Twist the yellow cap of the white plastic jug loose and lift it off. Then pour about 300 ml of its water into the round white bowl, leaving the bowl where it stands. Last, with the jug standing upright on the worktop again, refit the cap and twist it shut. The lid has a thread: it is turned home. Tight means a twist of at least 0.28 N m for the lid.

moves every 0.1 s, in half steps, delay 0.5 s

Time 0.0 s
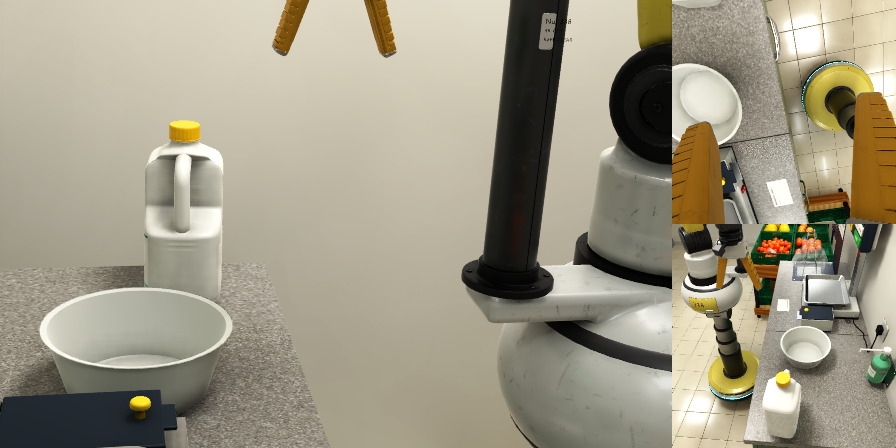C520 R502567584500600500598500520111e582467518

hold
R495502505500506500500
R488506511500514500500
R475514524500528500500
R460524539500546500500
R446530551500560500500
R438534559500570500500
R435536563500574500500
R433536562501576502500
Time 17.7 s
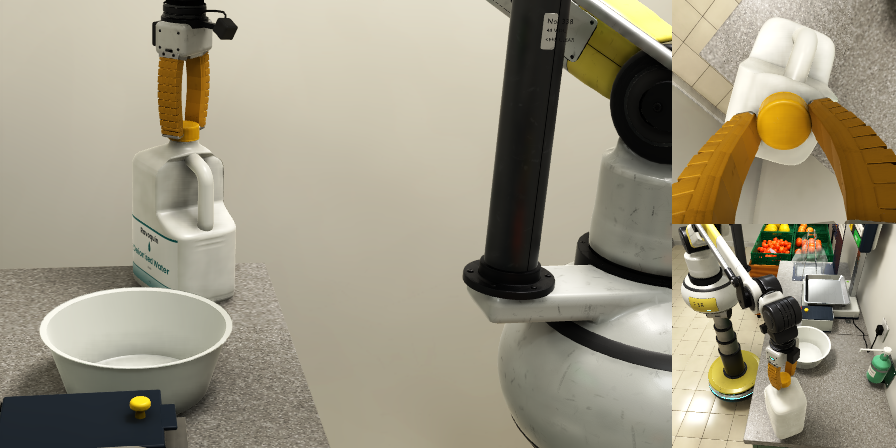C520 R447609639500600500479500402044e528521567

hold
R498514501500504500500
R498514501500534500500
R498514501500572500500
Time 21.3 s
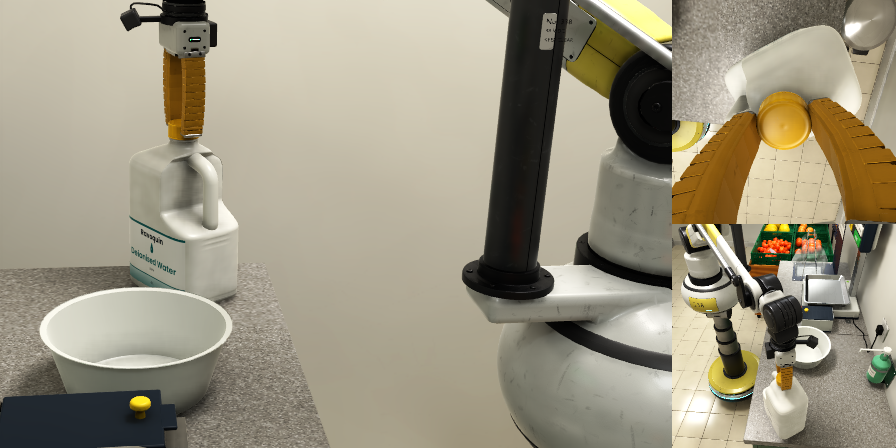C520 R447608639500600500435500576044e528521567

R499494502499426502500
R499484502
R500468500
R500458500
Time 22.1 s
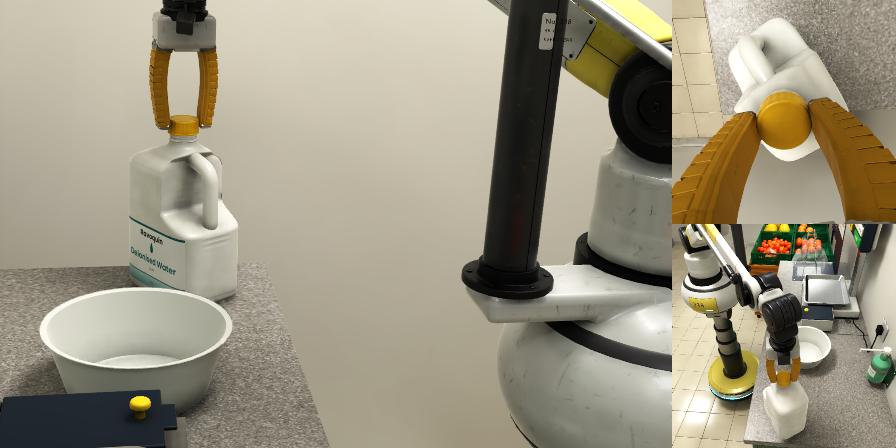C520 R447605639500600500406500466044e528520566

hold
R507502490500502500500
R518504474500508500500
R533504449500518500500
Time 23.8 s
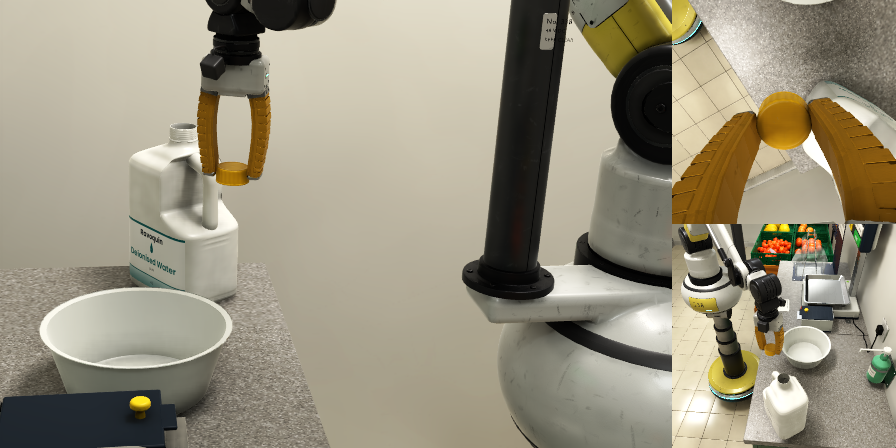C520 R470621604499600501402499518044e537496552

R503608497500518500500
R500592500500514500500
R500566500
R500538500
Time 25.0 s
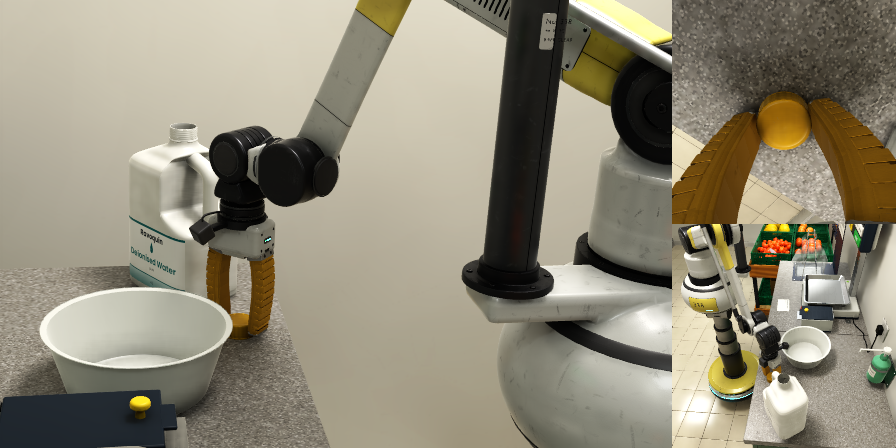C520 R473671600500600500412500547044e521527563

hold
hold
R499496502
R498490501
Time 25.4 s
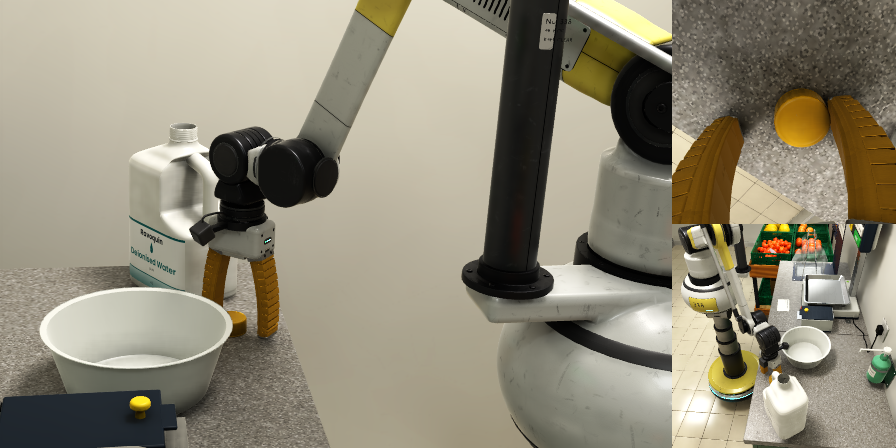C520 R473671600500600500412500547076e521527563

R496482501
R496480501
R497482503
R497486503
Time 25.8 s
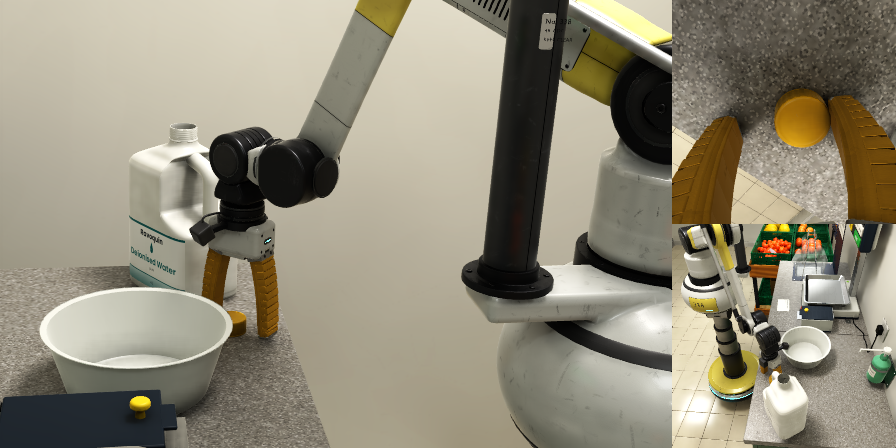C520 R473671600500600500412500547076e521527563

hold
hold
hold
R502486501498502501500
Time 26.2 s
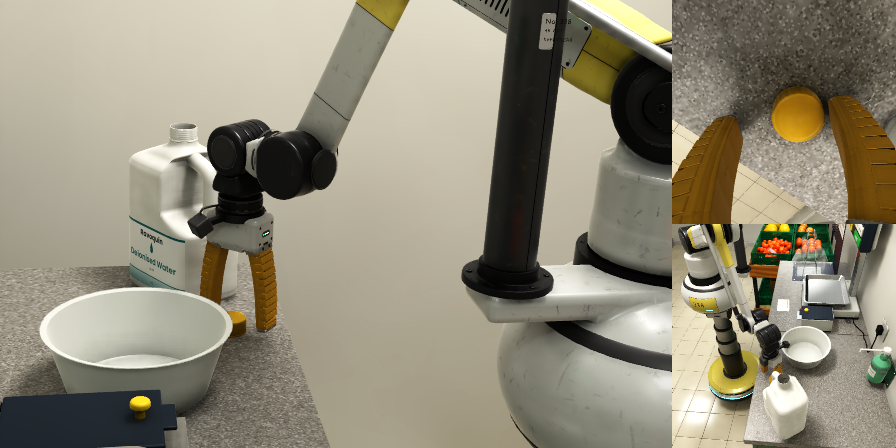C520 R472668600500600500412500547076e522524562

R504466499497502503500
R510436501494504507500
R513410504488506511496
R519396520480510519500
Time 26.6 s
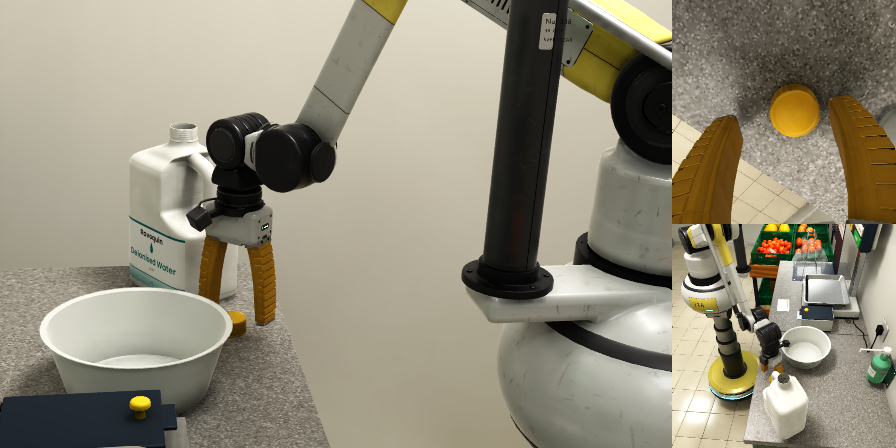C520 R472666600500600500412500547076e522524562

R522394541472512527488
R525410574461518537500
R525432596453522543483
R526444613450524546500
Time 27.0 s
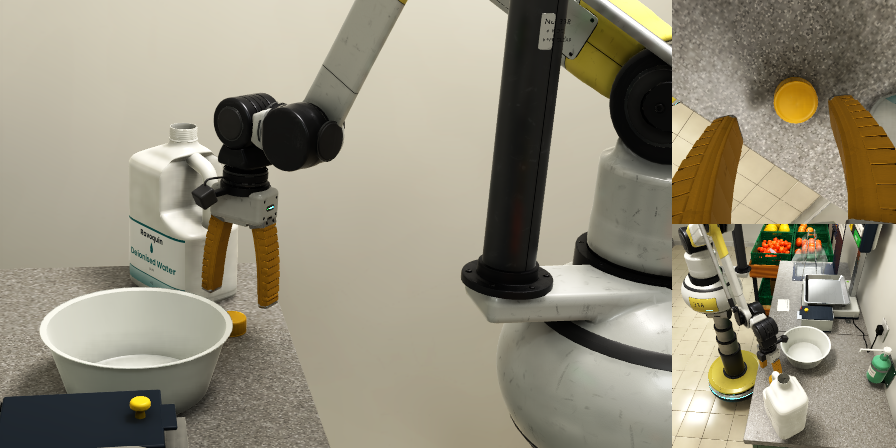C520 R473654601495600496413498550076e528514561

R526448615449524548492
R522448612447526549500
R517452600449526548500
R499466562452524547500
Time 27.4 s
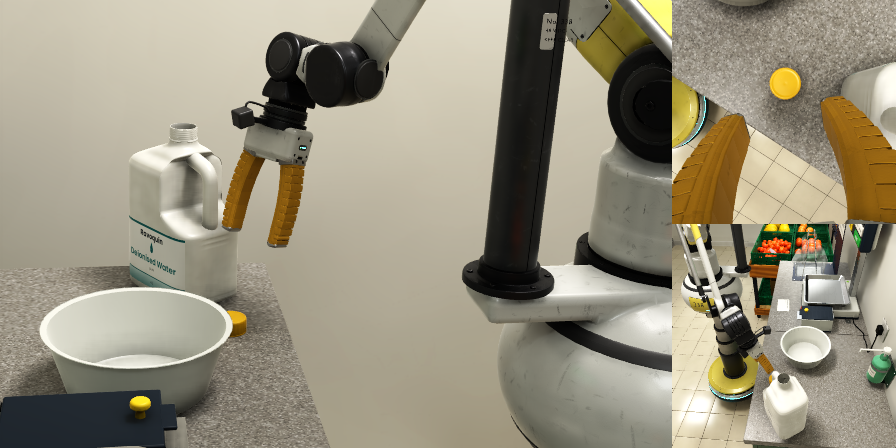C520 R478635614471592473421493561057e544507571

R478480519457520542500
R473490492469514529500
R480496490480510519500
R491500495
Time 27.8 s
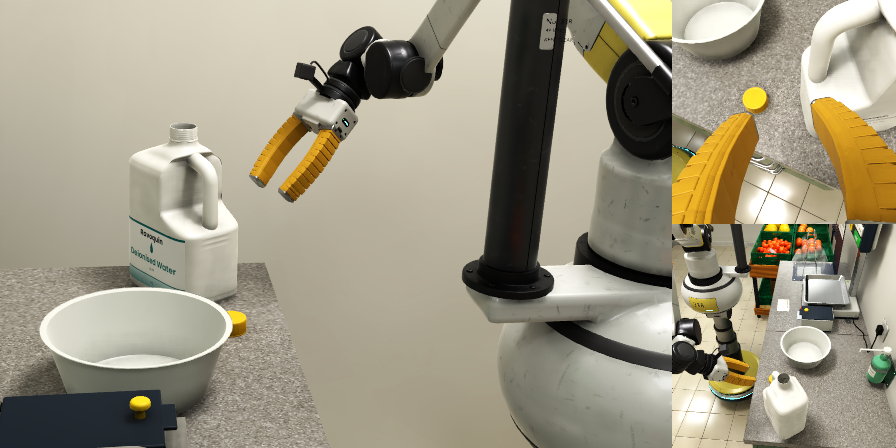C520 R483625636439563453435494576049e557522588

R499500498496502505500
hold
R500500500
R498502501
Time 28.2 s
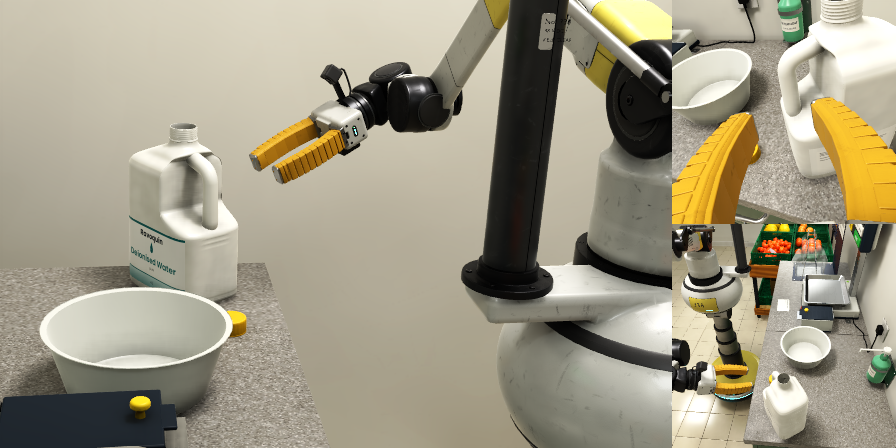C520 R479622637422536449445500583049e559533594

R491504495
R483508487
R467514478
R452520470500502500500
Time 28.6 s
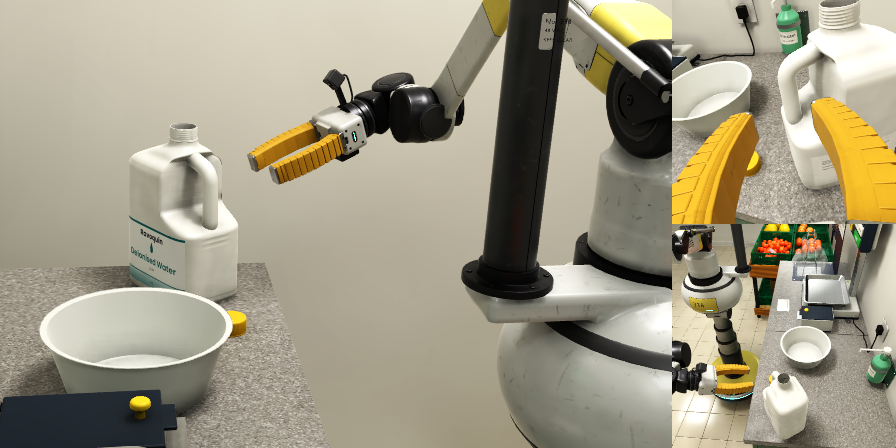C520 R478622637421534449446500584049e559534594

R446522464
R446522462
R453520468
R460518474
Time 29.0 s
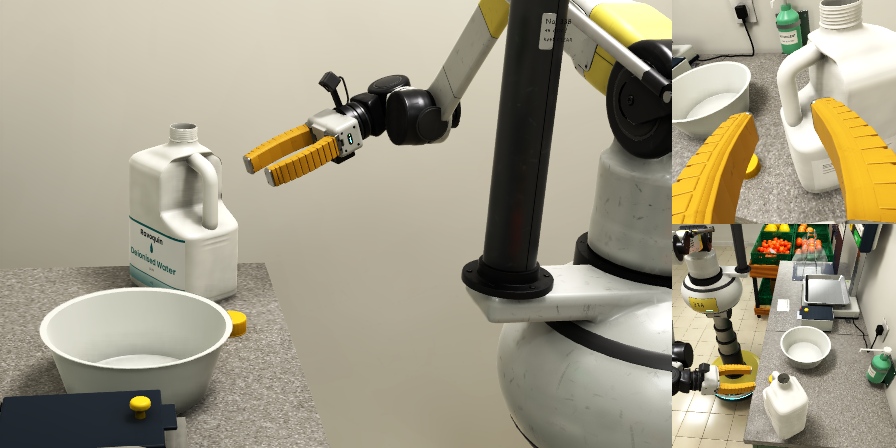C520 R475623635421534449446500584049e557535593

R464516479
R468512481
R477508485
R484506489500502500487
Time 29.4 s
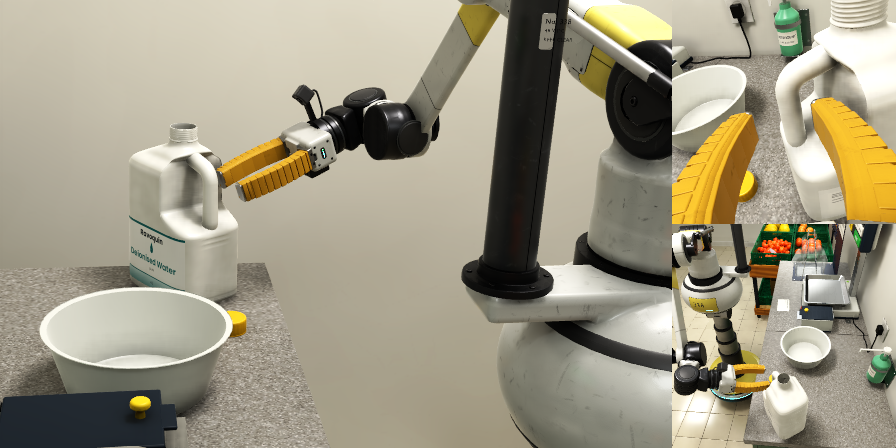C520 R464628628420534450446500584049e550537591

R487502494500504500500
R483498495500506500478
R478496496501508498500
R472496496500508500460
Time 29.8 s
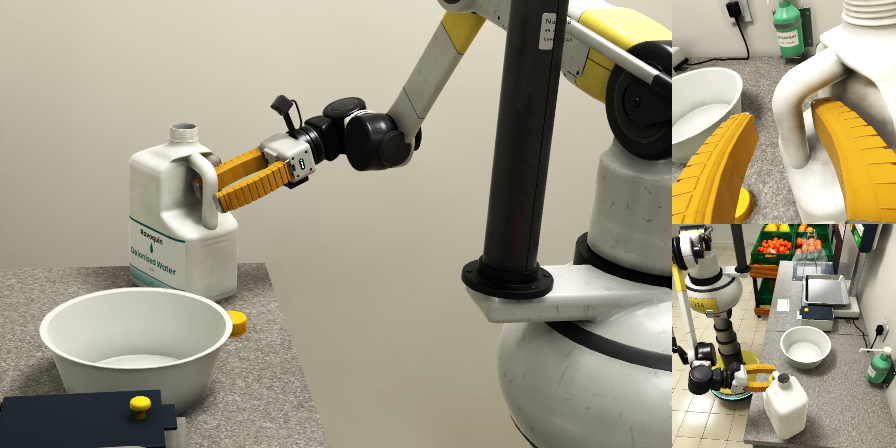C520 R457631624420534450446500584049e546539590

R471496494500508500466
R474496495500508500500
R486496498500506500500
hold
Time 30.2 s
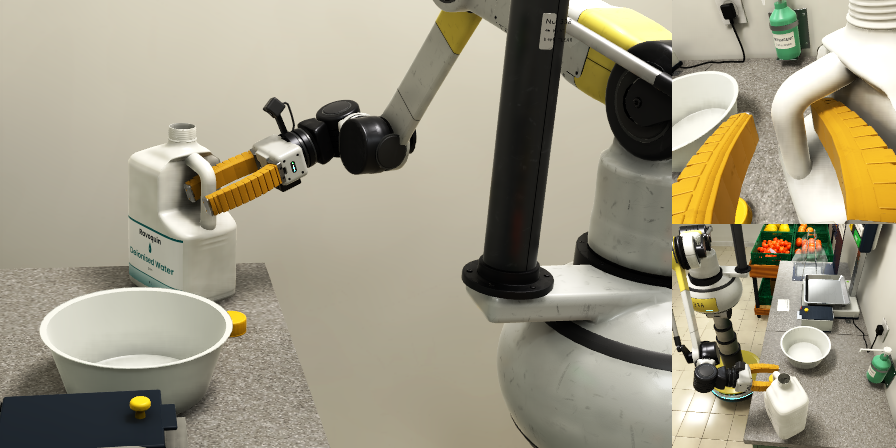C520 R454630623419534453450500586034e545538588

hold
hold
R498494501
R498488501501502502500
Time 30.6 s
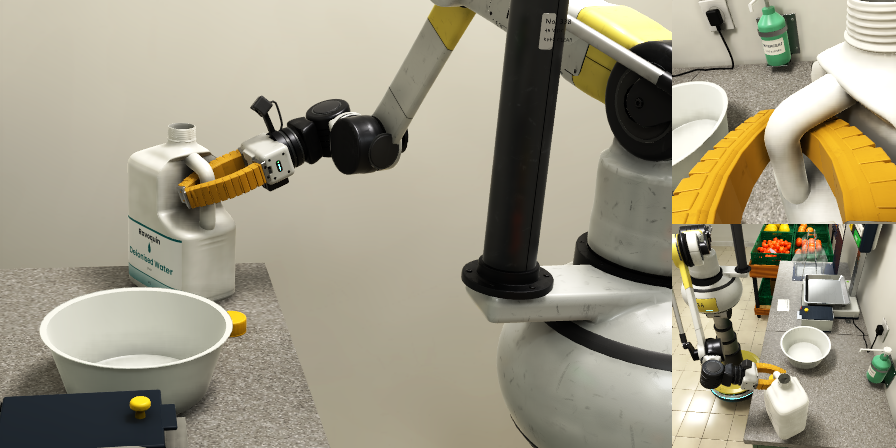C520 R449630622416534457454500589000e543537587

R498474501
R499462502503504505500
R499446504505506505500
R498440506506508508500
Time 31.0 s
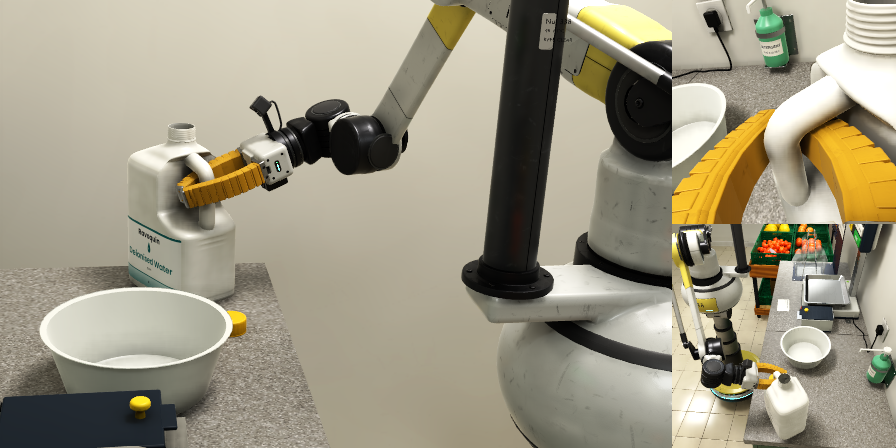C520 R449630622416534457455500589000e543537587

R496434507506508508500
R496432507506508510500
R498430506506508508500
R498428506507508510500
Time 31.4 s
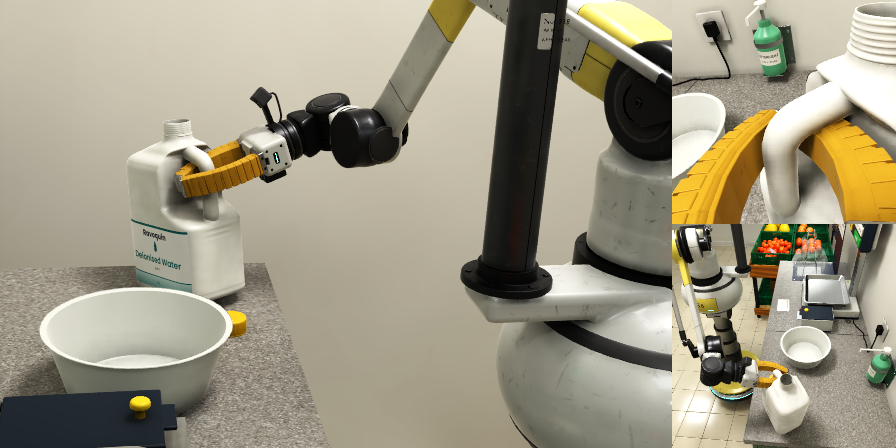C520 R448623623414531460457498590000e543532586

R498432506507506510500
R497434503506506510500
R497432497503508505500
R499426483498508501500
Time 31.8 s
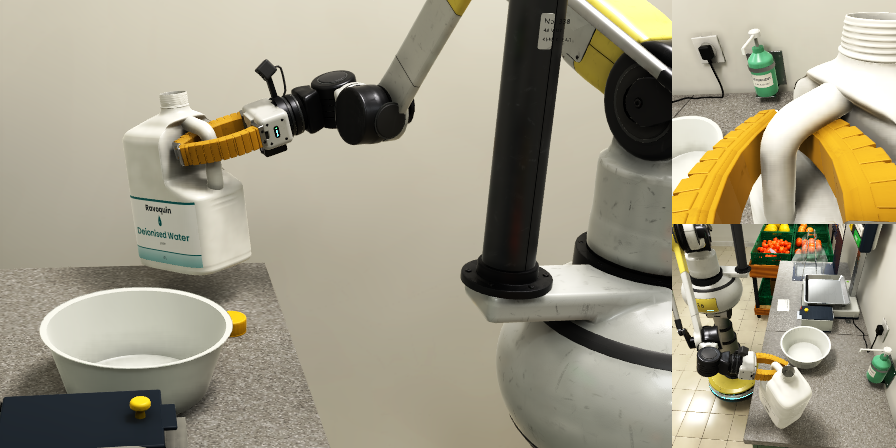C520 R447610624410527465463494593000e545522583

R503428459491508493500
R505438437483506485500
R508448421479502479500
R508462413475500476500
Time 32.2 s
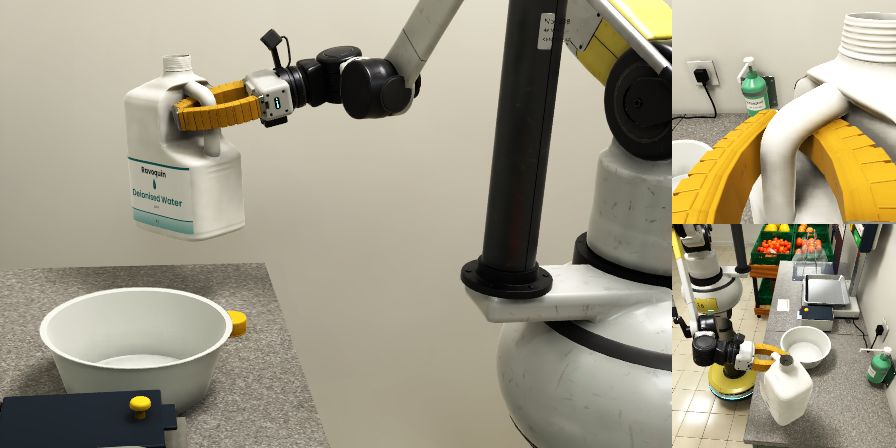C520 R446597625407523471468491594000e548513579

R508468413474500476500
R510462413474500474500
R512458414475500472500
R512460414475500472500
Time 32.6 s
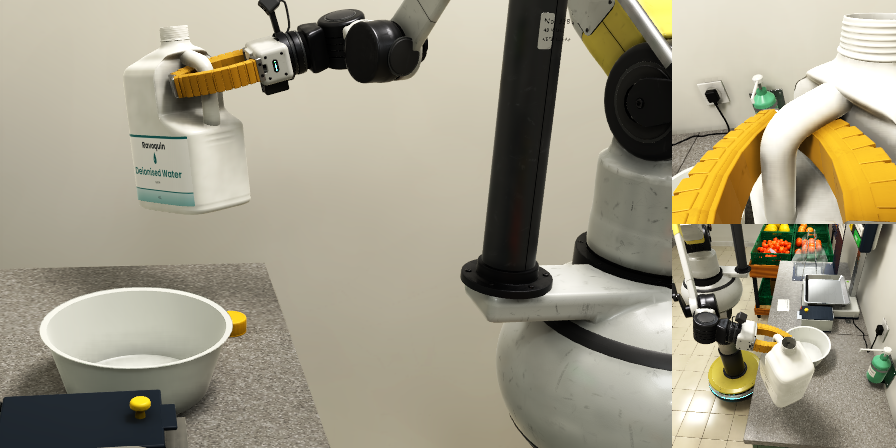C520 R446585614409529472472506596000e551498568

R508474413474500474500
R507480415474500474500
R509484426476500475500
R508488457
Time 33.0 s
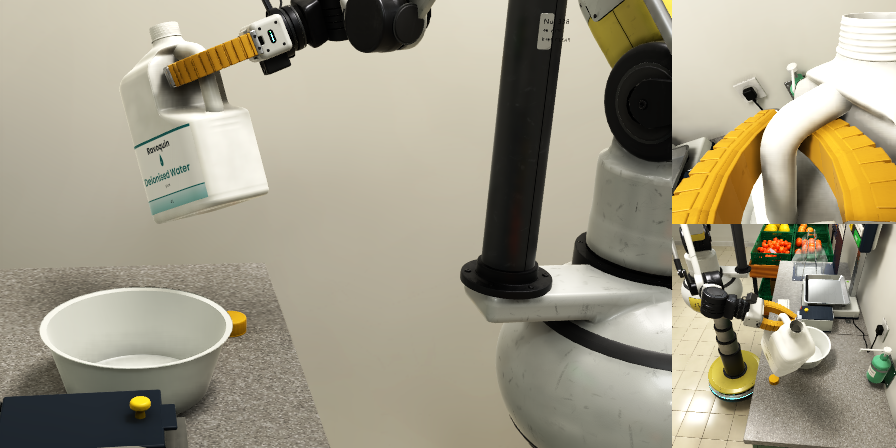C520 R448578596415539465476530592000e554487556

R504494487495498495500
hold
hold
hold
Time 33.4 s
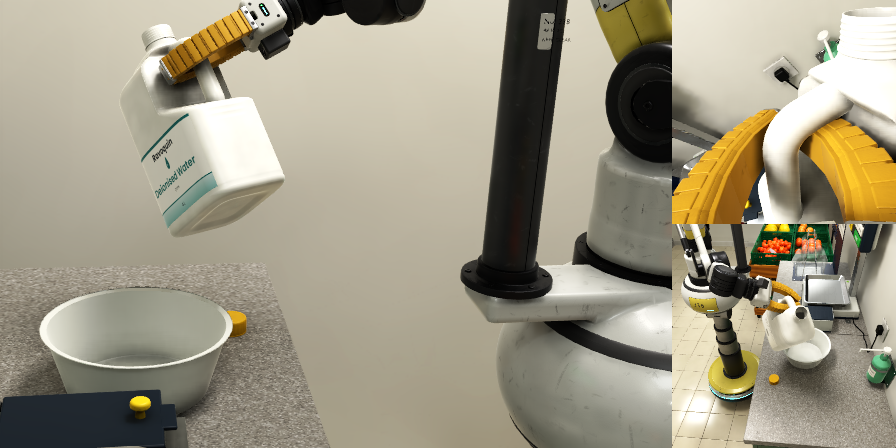C520 R449575579422546458484551584000e557480546

R504494499
R502500501500500500500
R500500500
hold
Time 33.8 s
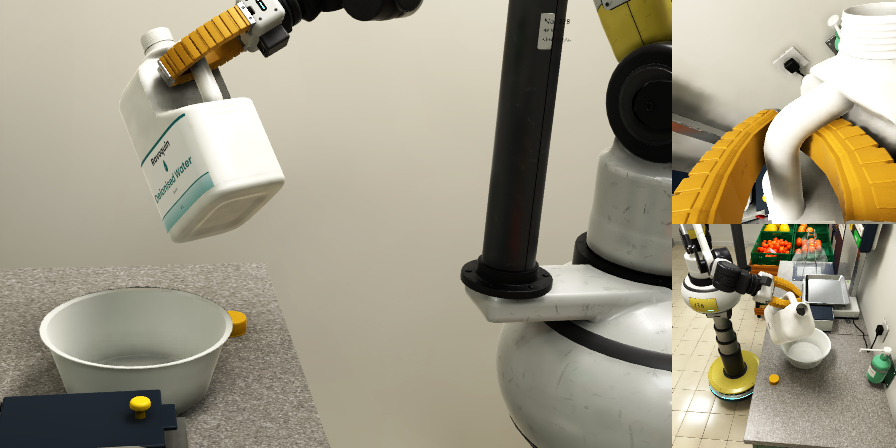C520 R449574577423546456484553583000e557480546

hold
hold
R505492489498500493500
R508490479495502488500
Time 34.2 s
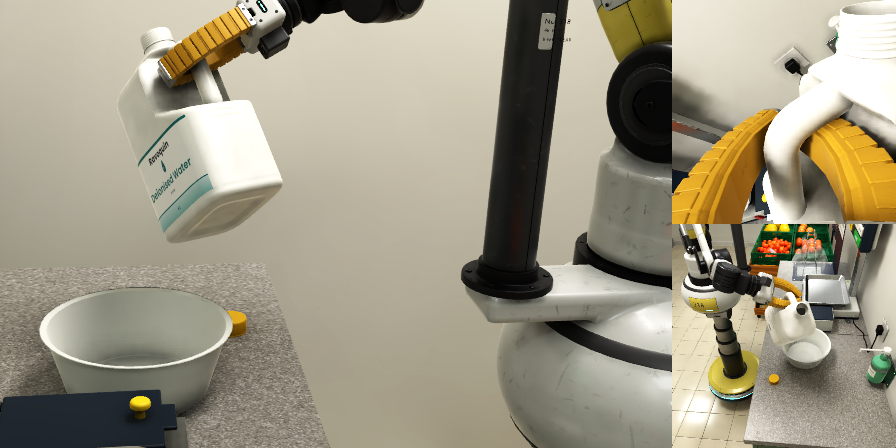C520 R449575577422544456484553583000e556481546

R510486474492502483500
R509488467490500483500
R508494450483500479500
R507504429476502475500
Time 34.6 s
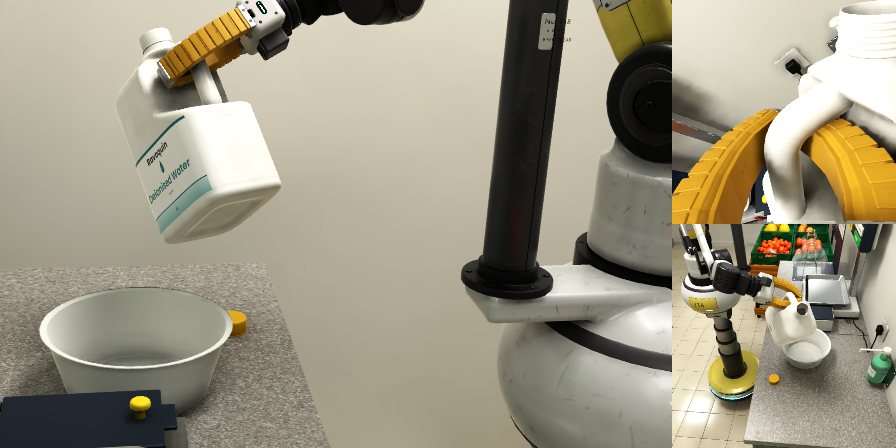C520 R449575576422545456484554583000e556480546

R510514413473502472500
R512518412471500471500
R512522414471500469500
R509524417471500469500
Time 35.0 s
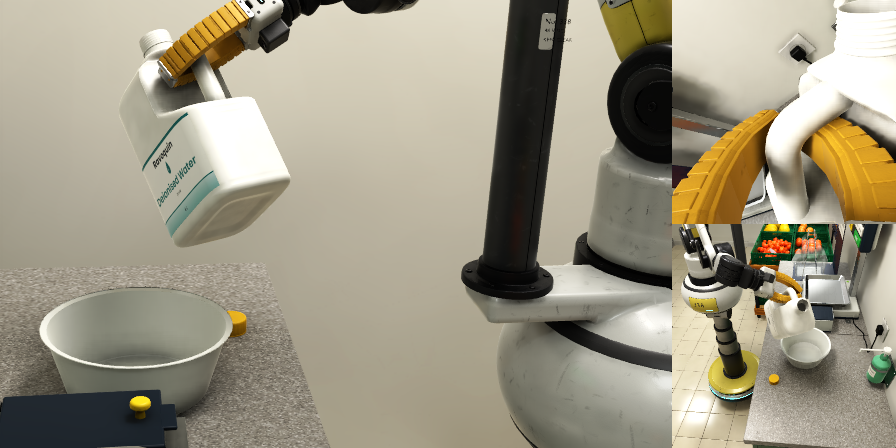C520 R450574569427549452491562578000e558478542

R511524416471500469500
R512524414469500470500
R511526416471502471500
R510526420471500471500
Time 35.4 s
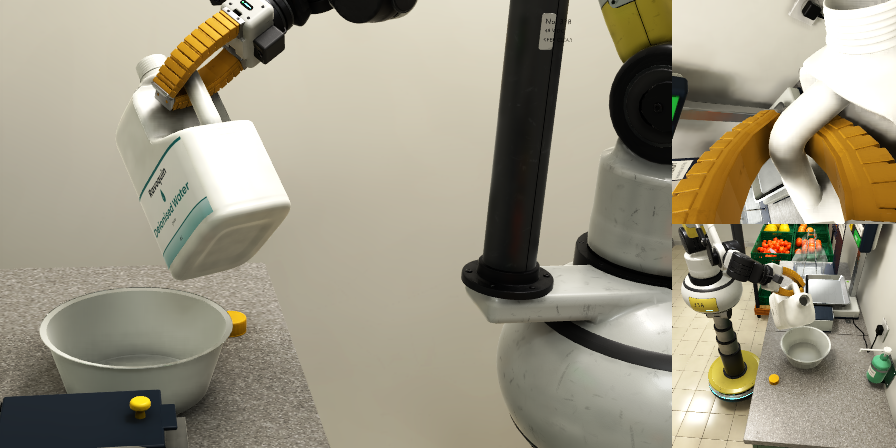C520 R452578551436551443505577564000e556478538

R508528434473500472500
R505530454472500473500
R500534479475500478500
R497538497476498481500
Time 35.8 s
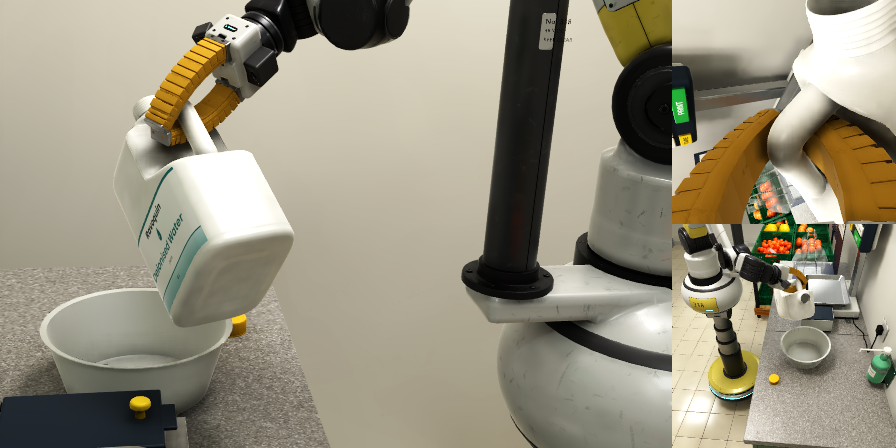C520 R454584533445550433522586546000e550480537

R498538508478498483500
R497538510478500483500
R497536512478500483500
R497536512478500483500
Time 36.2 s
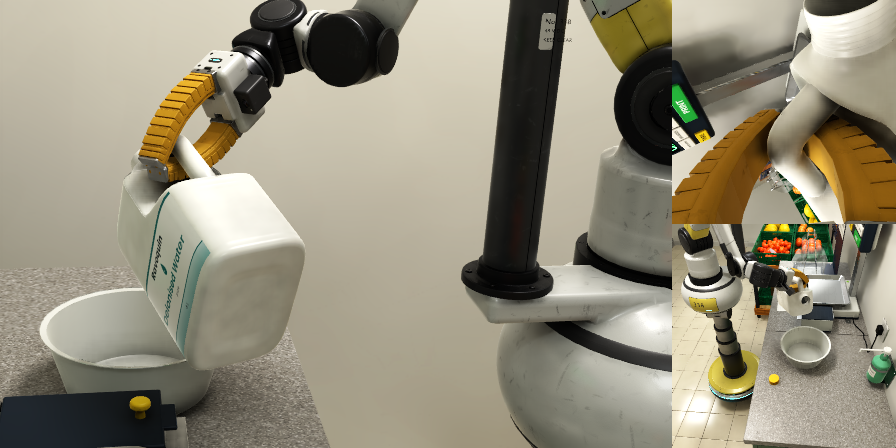C520 R454591522452544424536589529000e541486539

R497530512482500484500
R498524508485500485500
R499514504489500488500
R499508502492500492500
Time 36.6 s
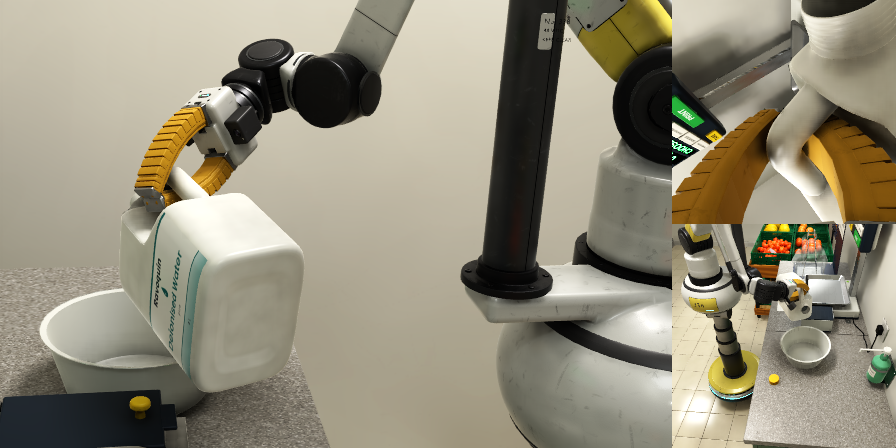C520 R453600523456536418544588516000e532497546

hold
hold
hold
hold
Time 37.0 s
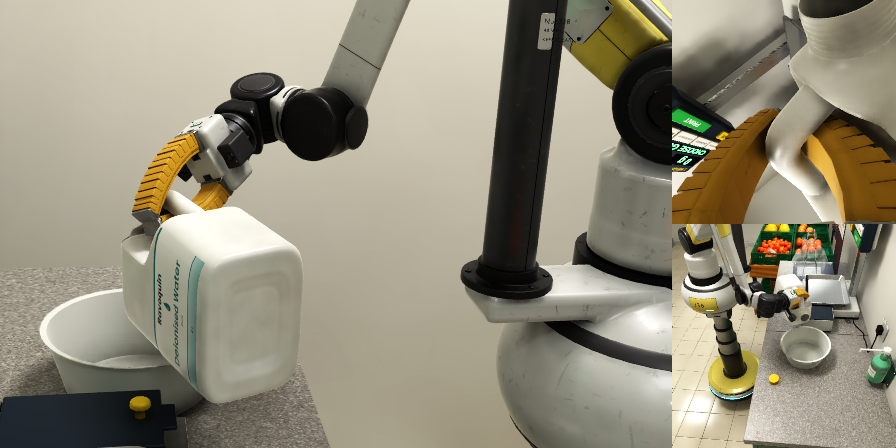C520 R452606525459531414550586507000e527505551

hold
R502496501
hold
hold
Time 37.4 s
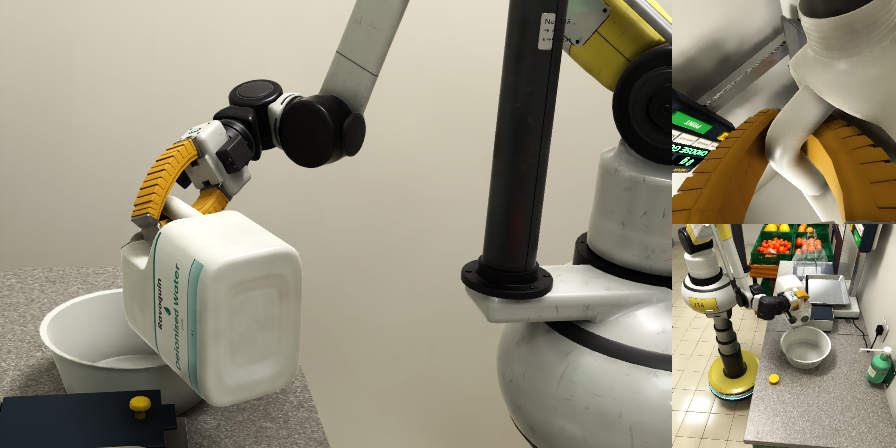C520 R452607525459531414551586507000e526506551

hold
hold
hold
hold
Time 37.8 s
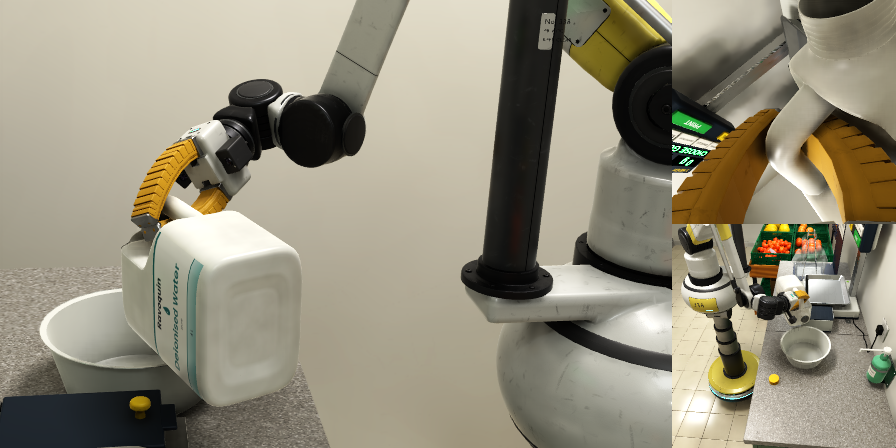C520 R452607525459531414551586507000e526506551

hold
hold
hold
hold
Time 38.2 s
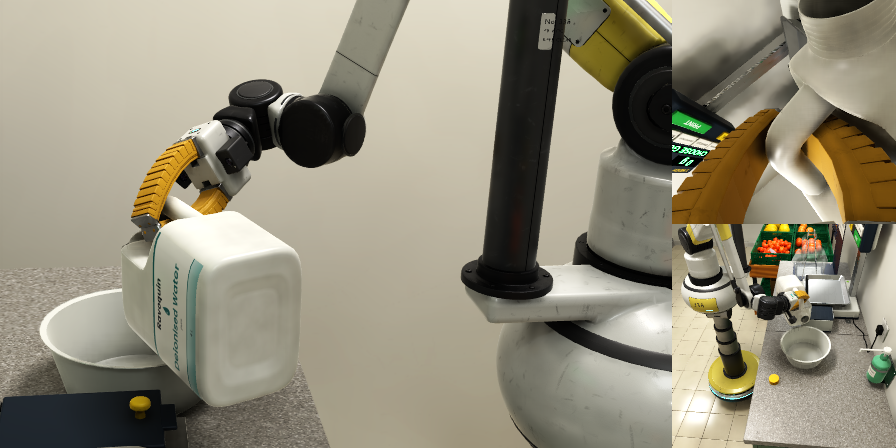C520 R452607525459531414551586507000e526506551

hold
hold
hold
hold
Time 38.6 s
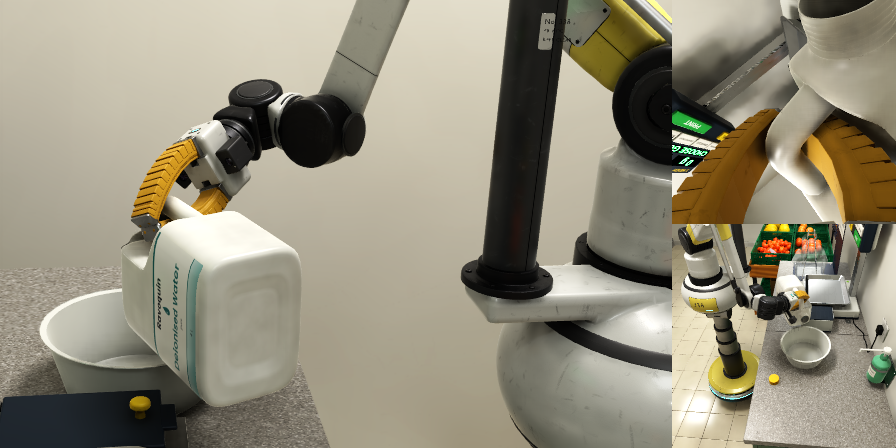C520 R452607525459531414551586507000e526506551

hold
hold
hold
hold
